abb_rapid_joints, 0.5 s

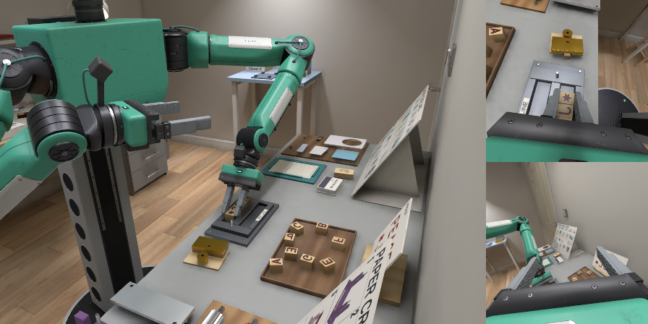R joints 33 42 -18 120 -76 51 -32, 545 -127 376, 28 96 -7, 96 -28 0, 110. L joints 86 47 -126 122 -129 19 17, 444 83 37, 15 -65 -74, -98 -22 -1, 27. Torso joints 674. Base. Camera 1024 -542 562, -59 69 -41, 77 64 -3
T_ROB_R: MoveAbsJ [33.2,41.9,-17.7,120.2,-75.9,51.0,-31.6], vmax, fine, tool0;
T_ROB_R: g_MoveTo 110.0;
T_ROB_L: MoveAbsJ [86.4,46.9,-125.6,122.5,-128.6,18.6,16.6], vmax, fine, tool0;
T_ROB_L: g_MoveTo 26.9;
Set_torso [674.1];
Set_base [0.0,0.0,0.0];

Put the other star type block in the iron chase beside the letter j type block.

T_ROB_L: MoveAbsJ [86.4,46.9,-125.7,122.5,-128.6,18.6,16.5], vmax, fine, tool0;
T_ROB_L: g_MoveTo 37.9;
Set_base [0.0,-0.1,0.0];
